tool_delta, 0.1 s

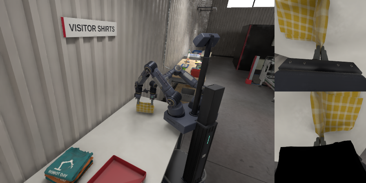R 189 735 1422, 1 100 4, 19 -5 98, 3. L 41 749 1447, 1 100 4, -18 4 -98, 3. Base. Camera 889, 2 39 92, 100 -4 0

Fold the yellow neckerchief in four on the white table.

R499490509500500500502 L500510509500500500500 B500500500
